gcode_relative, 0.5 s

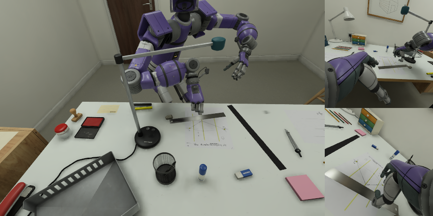R 451 -229 70, 2 0 -100, 84 -55 1, 27, tips 16 18 106, 16 77 108, 7 43 74, -10 40 66. L 405 92 140, -30 -65 -70, -83 54 -15, 96, tips 15 12 123, 21 -106 124, 4 -106 125, -13 -107 122. Camera 817 -687 602, -62 42 -66, 61 78 -8

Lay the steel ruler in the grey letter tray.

T1 G91 G1 X-2.8 Y4.0 Z-12.6 A0.0 B0.4 C0.4 S27.9
